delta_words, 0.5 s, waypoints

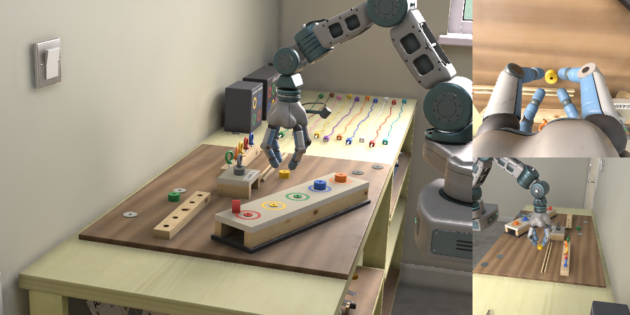R 142 555 1893, 0 100 0, -86 0 -51, 42, tips 0 -30 158, 30 0 157, 0 30 157, -31 0 158. Base. Camera 614, 1 28 96, 100 -3 0

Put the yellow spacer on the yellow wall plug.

R down 28 tipaway 0 open 1t500500500i500500500m500500500r500500500 B500500500
